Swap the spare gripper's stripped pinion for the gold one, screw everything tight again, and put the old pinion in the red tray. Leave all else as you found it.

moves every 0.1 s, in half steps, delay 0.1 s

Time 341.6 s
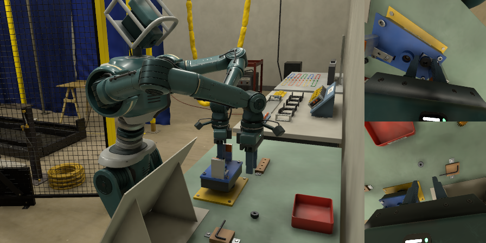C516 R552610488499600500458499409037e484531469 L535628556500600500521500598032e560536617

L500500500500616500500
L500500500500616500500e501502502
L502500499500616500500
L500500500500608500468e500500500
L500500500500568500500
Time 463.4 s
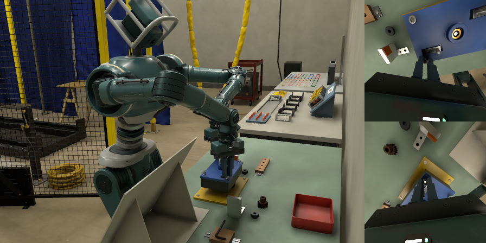C516 R538630521499600500404499470011e493540474 L534631566500600500414500449012e563557633

R498504496498620501500 L501504502502620499500
R498504496500620500500e503490505 L501504502502620499500
R498504496498620501500 L501504502502620499500
R496504497498620501500 L501504502502620499500e500482491
R496504497498620501500 L501504502502620499500
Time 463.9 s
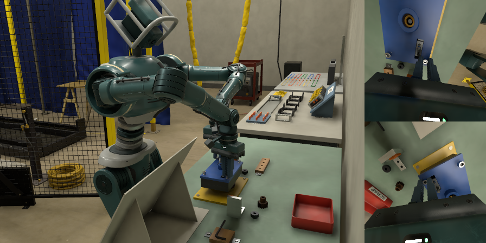C516 R538630521499600500432500574011e493538475 L534631566500600499417500555012e563554632

R496504497498620501500 L501504502502620499500
R497504499498620501500e503490507 L501504502500620500500e501486493
R497504499498620501500 L501504502500620500500
R496504500500620500500 L501504502500622500500
R496504500500620500500e504486509 L500504500500622500500e499486494
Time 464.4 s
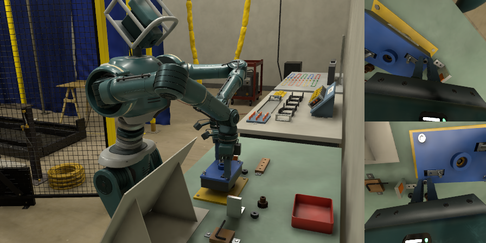C516 R538630521499600499537501593011e494536476 L534631566500600500513501599012e563549630

R496504500501620502500 L500504500500620500500
R496504502501620502500 L500504500500620500500
R498504501501620502500e501508497 L500504500500620500500e499488494
R498504501501612502500 L500504500500612500500
R498504501500570500500 L500504500500570500500
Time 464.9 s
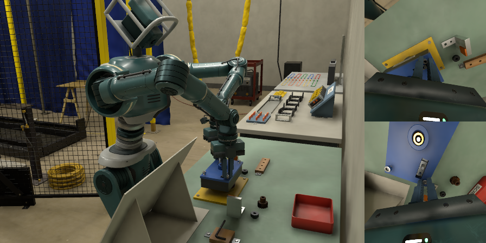C516 R538631521499600499600501507011e494534477 L534631566500600500595500531012e563546629

L500504500500526500500
R498504501501504502500 L500504500500506500500
hold
hold
R498504501500500500510 L500504500500500500510
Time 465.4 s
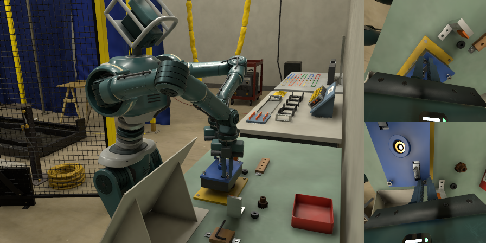C516 R538631521499600499597501476011e494534477 L534631566500600500600500499012e563545629

R498504501500500500505 L500504500500500500504
hold
hold
hold
hold
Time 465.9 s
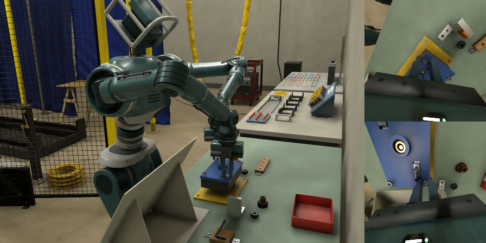C516 R537631521499600499597501476016e494534477 L534632566500600500600500499022e563546628

hold
hold
R500500500500492500500 L500500500500492500500
R500500500500450500500 L500500500500450500500
R500500500501406502500 L500500500500406500500
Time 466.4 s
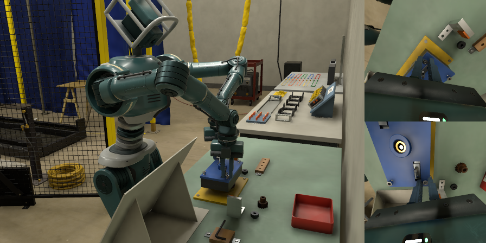C516 R537631521499600499598501478016e494534477 L534631566500600500600500502016e563546628

R500500500501386502500 L500500500500386500500e501510506
R500500500500382500500 L500500500500382500500
R501500502500380500500e497508493 L500498500500380500500
R500498500500380500500 L500498500500380500500
R500500500500380500500 L502502499500380500500
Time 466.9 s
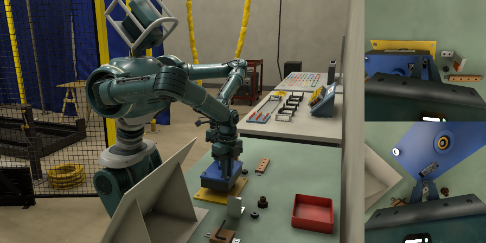C516 R538631521499600499570502571016e493538475 L534631566499600500551501586016e563548630

R500502500500380500500e498506496 L500502500500380500500e499512503
R502500499500382500500 L500500500500382500500
R500500500501382502500 L500500500500382500500
R500500500501380502500 L500500500500380500500
R500500500502380499500e496502497 L500500500500380500500e497510504
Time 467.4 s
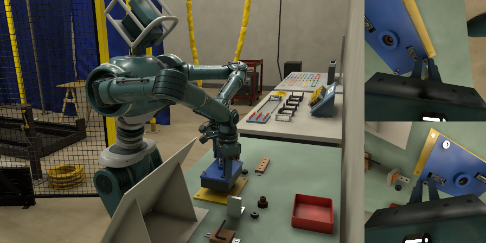C516 R538631521499600499466501594016e493540474 L534631566500600499445500584016e563552631

R500500500502382499500 L500500500500382500500
R500500500500382500500 L500498500500382500500
R500500500500380500500 L500500500501380502500
R500500500500380500500 L500500500501380502500e499512503
R500500500500382500500 L500500500500382500500
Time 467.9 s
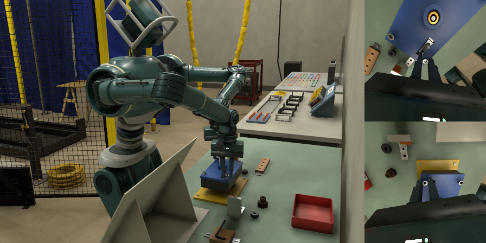C516 R538631521499600499401499510016e492542473 L534631566500600500401500486016e563556633

R500500500500382500500e500500500 L500500500500382500500
R500500500500380500500 L500500500500380500500
R500500500500380500500 L500500500500380500500
R500500500501382502500 L500500500500382500500e497518504
R500498500500382500500 L500500500500382500500
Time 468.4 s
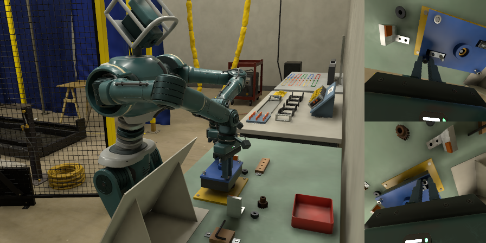C516 R538631521499600499448499415016e492543472 L534631566500600500469500405016e563561634

R500500500500380500500e501500502 L500500500500380500500e497514504
R500500500500388500485 L498500501500388500484
R502500499500430500500 L500500500500432500500
L500500500500476500500
hold
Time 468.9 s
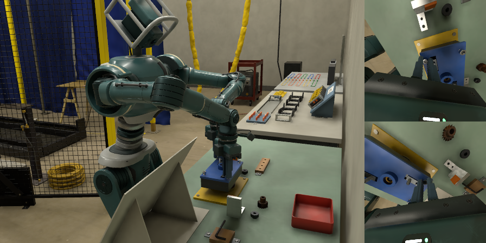C516 R538631521499600500540500409011e492543472 L534631566500600500561500420012e562565635

R500500500498508501500 L500500500500508500500
R500500500498550501500 L500500500500550500500
R500500500500594500500 L500500500500596500500e503480492
R500500500500614500500 L500500500500616500500
R499500498500618500500e501494502 L500500500500618500500
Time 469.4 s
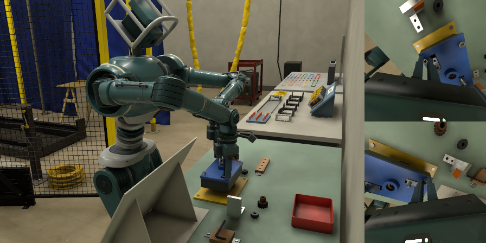C516 R538631521499600499507499400011e492544472 L534631566500600500530500405012e562563635

R499500498499620498500 L500500500500618500500
R499500498497620499500 L500500500500620500500
R499500498500620500500e502492504 L500500500500620500500e502480495
R499500498500620500500 L501500502500618500500
R499500498498618501500 L501500502500618500500
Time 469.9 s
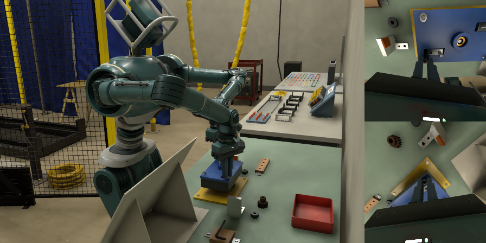C516 R538631521499600500413499451011e492542473 L534631566500600500427499432012e563558633

R499500498498618501500 L501500502500620500500e501482497
R499500498500620500500 L501500502500620500500
R499500498500620500500 L501500502500618500500
R499500498498620501500e503492505 L501500502500618500500e503486492
R497500499498620501500 L501500502500620500500
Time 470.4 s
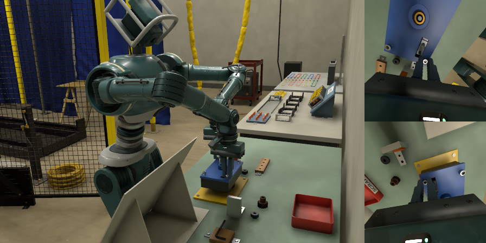C516 R538631521499600500418499557011e493541473 L534631566499600499407500536012e563554632

R497500499500618500500 L501500502500620500500
R497500499500618500500 L501500502499618498500e499482494
R497500499498620501500e503488505 L501500502499618498500
R497500499498620501500 L501500502502620499500
R497500499498620501500 L501500502502620499500
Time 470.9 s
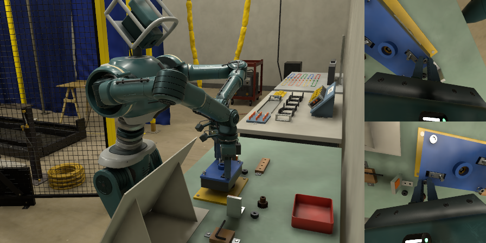C516 R538631521499600499516501599011e493539474 L534631566499600499492501600012e563550631

R497500499500618500500e503488505 L500500500500618500500
R497500499500618500500 L500500500500618500500
R498502501499620503500 L500500500500620500500e500484496
R498502501501620502500 L500500500500620500500
R498502501500610500500 L500500500500610500500
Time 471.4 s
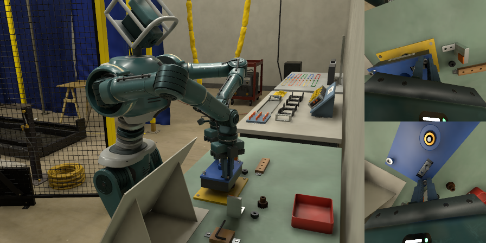C516 R538631521499600499596501529011e494536476 L534631566499600500586500551012e563547629

R498500501500568500500 L500500500500570500500
R498500501500524500500
hold
hold
R498500501500500500510 L500500500500500500510
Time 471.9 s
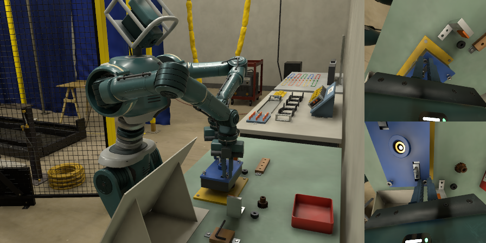C516 R538631521499600499597501476011e494535476 L534631566500600500600500500012e563546629

R498500501500500500505 L500500500500500500504
hold
hold
R502500499500492500500 L500500500500492500500e501494502
R502500499500450500500 L500500500500450500500e500498500
